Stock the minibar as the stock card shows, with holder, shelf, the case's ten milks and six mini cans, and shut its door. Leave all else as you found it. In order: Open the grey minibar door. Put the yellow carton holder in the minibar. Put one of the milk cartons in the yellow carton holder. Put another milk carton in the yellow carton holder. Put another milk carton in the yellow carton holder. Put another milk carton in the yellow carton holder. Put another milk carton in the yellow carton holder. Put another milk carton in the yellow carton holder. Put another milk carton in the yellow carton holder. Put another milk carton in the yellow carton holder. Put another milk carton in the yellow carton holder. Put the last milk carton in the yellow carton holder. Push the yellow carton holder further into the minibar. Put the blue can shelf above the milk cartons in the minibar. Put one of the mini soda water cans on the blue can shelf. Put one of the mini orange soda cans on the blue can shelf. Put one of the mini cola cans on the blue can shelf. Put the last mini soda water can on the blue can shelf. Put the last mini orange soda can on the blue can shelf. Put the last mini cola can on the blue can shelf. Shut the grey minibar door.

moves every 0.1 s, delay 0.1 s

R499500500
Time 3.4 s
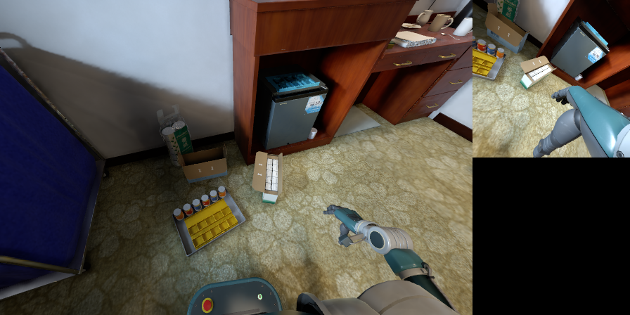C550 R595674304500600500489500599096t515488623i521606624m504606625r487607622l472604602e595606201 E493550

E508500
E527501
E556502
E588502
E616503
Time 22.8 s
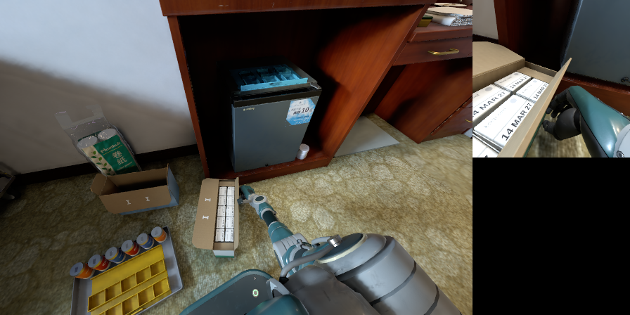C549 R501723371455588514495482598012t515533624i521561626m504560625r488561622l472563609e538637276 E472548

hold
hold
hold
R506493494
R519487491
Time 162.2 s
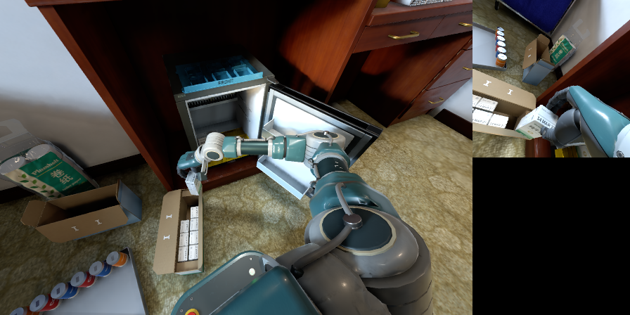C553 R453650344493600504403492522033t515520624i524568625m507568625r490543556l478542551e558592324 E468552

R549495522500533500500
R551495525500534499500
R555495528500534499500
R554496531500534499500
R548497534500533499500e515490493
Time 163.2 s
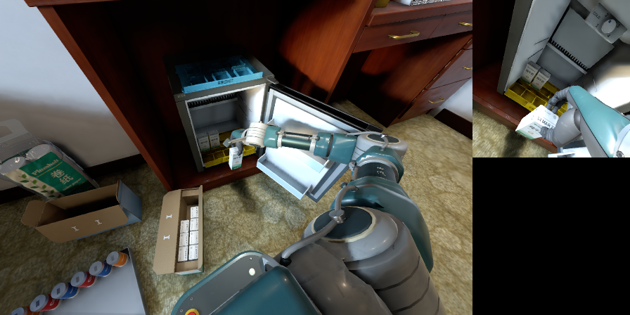C553 R499648379489599504465493593033t515520624i524568625m507568625r490543556l478542551e584583313 E468552

R497501553500501505500
R489501548500500502500t503531490
R485501543
R485501538
R486503533
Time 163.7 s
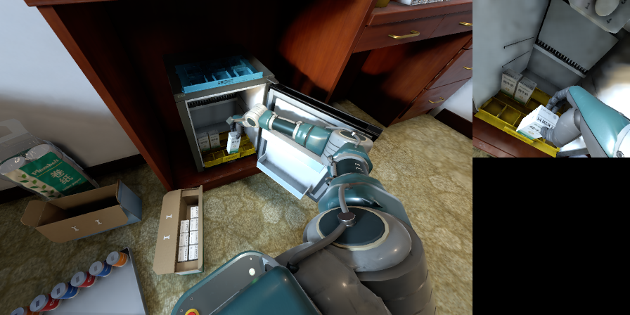C553 R497650405483598501466493594033t515520624i524568625m507568625r490543556l478542551e570588320 E468552

R487504531e463503514
R487504530
R487503531
R487504530
R489502521
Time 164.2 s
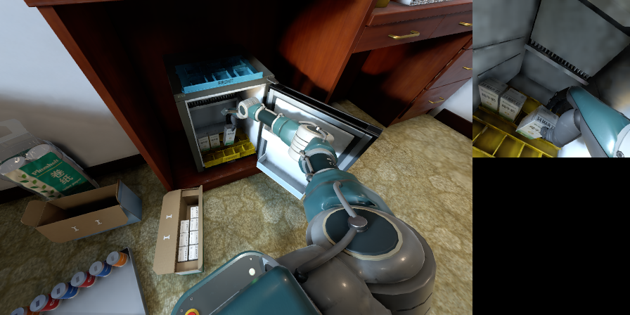C553 R491653423483598501466493594033t515520624i524568625m507568625r490543556l478542551e549590328 E468552

R494500508t504532490
hold
hold
R498498499501500500500
R494501498500500501500
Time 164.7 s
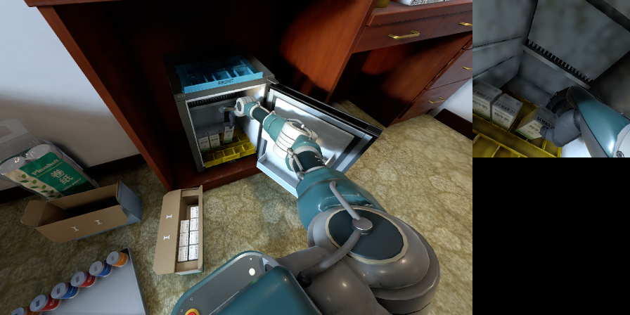C553 R489654427483599502466492594033t516520624i524569625m507568625r490543556l478542551e539590330 E468552

R490504496500500502500
R492504496
R497503498
R500503499
R500503499
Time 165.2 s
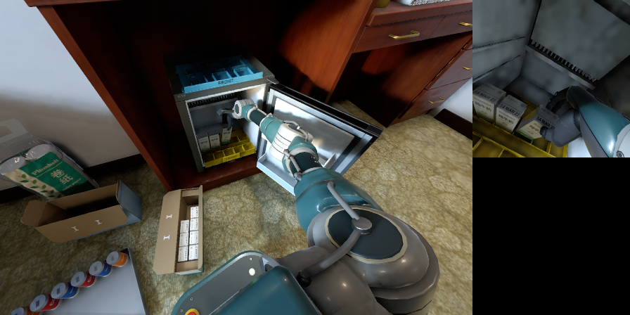C553 R486657426481598502466492594033t516520624i524569625m507568625r490543556l478542551e536591329 E468552

R500501498
R501499498
R504498500
R506498501
R504497500
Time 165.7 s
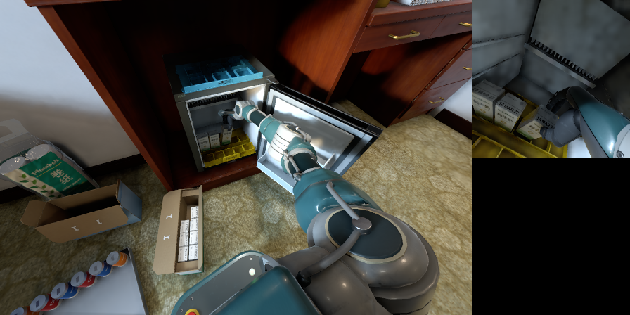C553 R487659427481598502466492594033t516520624i524569625m507568625r490543556l478542551e535591329 E468552

hold
R498500498500500499500
R496503497501500498500
R493503496502500496500
R493502496502500495500
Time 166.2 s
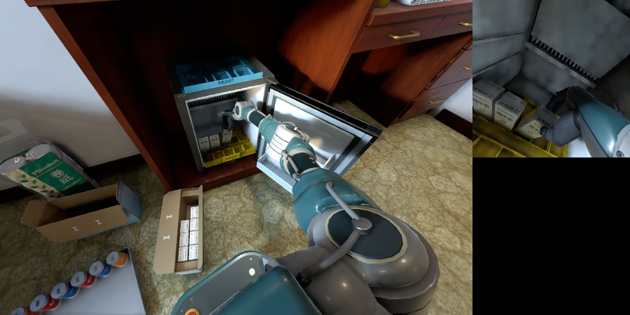C553 R487660426483599503466492594033t516520624i524569625m507568625r490543556l478542551e534591329 E468552

R491500496502500494500
R492500496502500495500
R494499496502500497500
hold
hold
